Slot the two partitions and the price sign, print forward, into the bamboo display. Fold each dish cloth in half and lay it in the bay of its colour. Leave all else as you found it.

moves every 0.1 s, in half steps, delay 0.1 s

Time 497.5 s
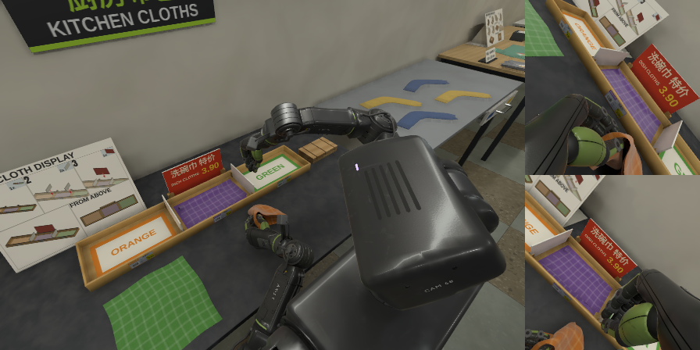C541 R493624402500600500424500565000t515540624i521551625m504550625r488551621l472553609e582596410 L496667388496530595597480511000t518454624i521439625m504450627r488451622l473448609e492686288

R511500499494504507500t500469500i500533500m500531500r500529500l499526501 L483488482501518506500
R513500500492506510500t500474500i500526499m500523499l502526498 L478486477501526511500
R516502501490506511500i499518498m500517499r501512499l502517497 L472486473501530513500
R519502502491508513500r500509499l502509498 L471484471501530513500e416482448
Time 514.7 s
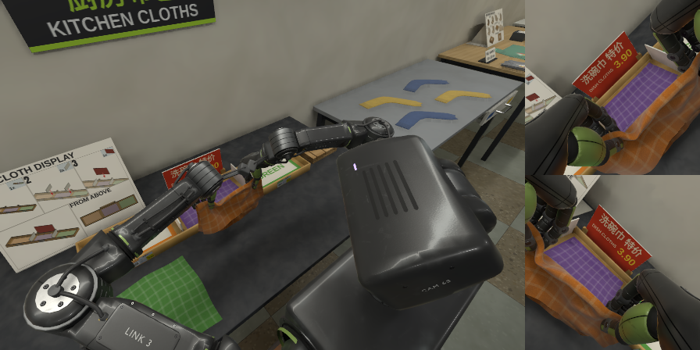C541 R492640401499600499425500566000t515538625i521552626m504551626r487547622l472549609e583603411 L461639378500600500545500411000t518454624i521439625m504451626r488451622l473448609e430596292

hold
R502498499500500500500
hold
hold
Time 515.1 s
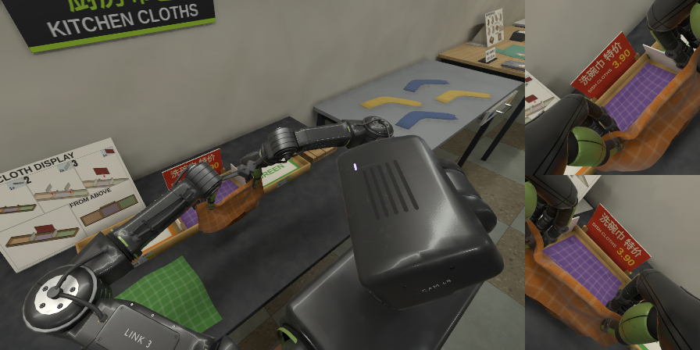C541 R492640402500600500425500566000t515538625i521552626m504551626r487547622l472549609e583602411 L461640378500600500544500410000t518454624i521439625m504451626r488451622l473448609e429596291

R501498497
hold
hold
hold
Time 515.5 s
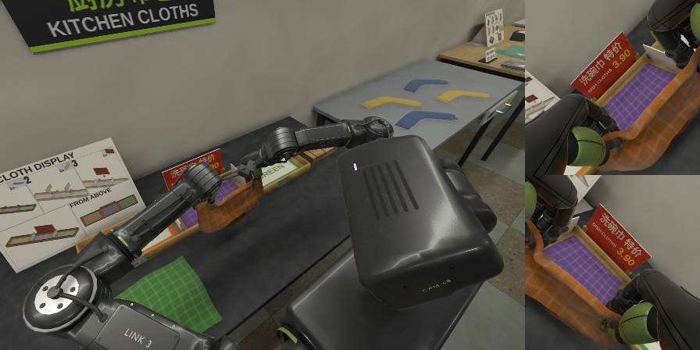C541 R492640401500600500425500566000t515538625i521552626m504551626r487547622l472549609e583602411 L461640378500600500544500410000t518454624i521439625m504451626r488451622l473448609e429596291

hold
hold
hold
hold
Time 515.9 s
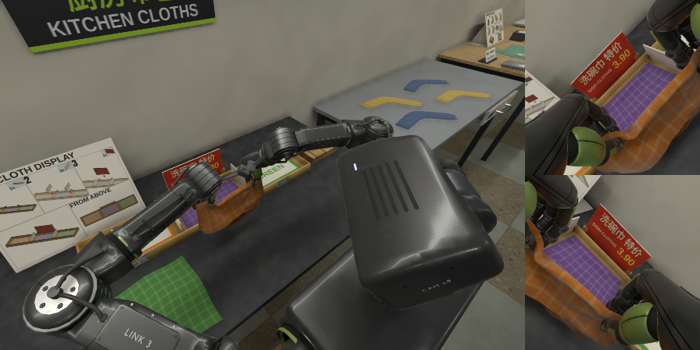C541 R492640401500600500425500566000t515538625i521552626m504551626r487547622l472549609e583602411 L461640378500600500544500410000t518454624i521439625m504451626r488451622l473448609e429596291

hold
hold
hold
hold
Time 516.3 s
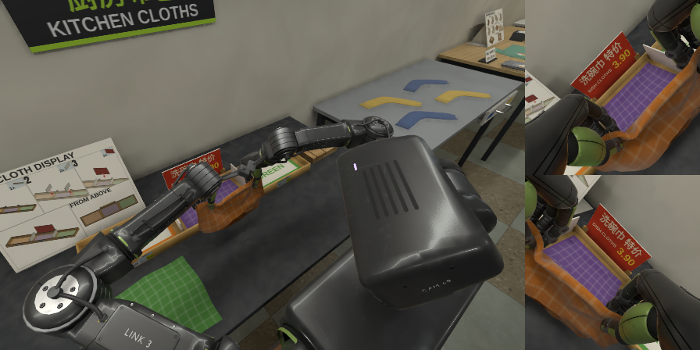C541 R492640401500600500425500566000t515538625i521552626m504551626r487547622l472549609e583602411 L461640378500600500544500410000t518454624i521439625m504451626r488451622l473448609e429596291

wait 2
B500501500
B500506500
B500516500
B501527500
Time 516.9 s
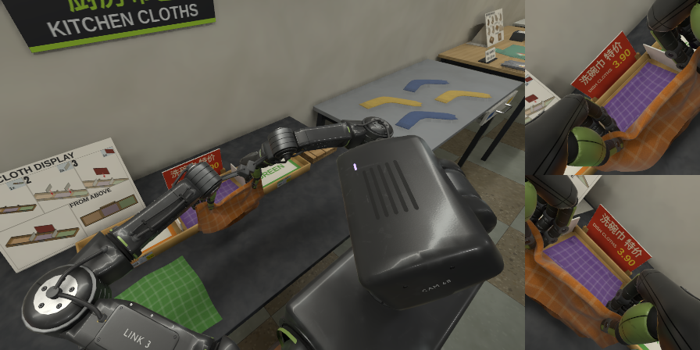C541 R491640401500600500425500566000t515538625i521552626m504551626r487547622l472549609e582602411 L461640377500600500544500410000t518454624i521439625m504451626r488451622l473448609e429596291

B501537500
B502546500
B502553499
B502558499
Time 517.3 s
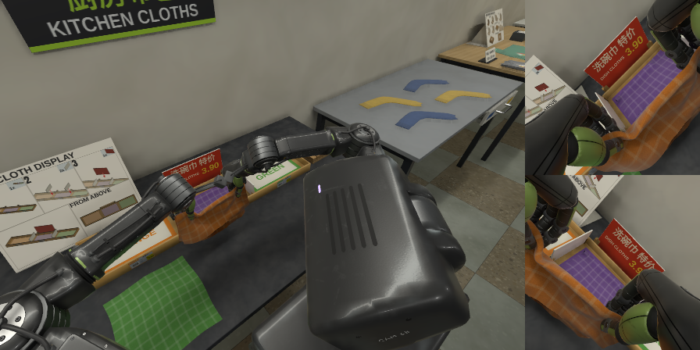C541 R477640390500600500425500566000t515538625i521552626m504551626r487547622l472549609e569602402 L446640366500600500544500410000t518454624i521439625m504451626r488451622l473448609e416597281

B502561499
B502563500
B502562500
B502560500
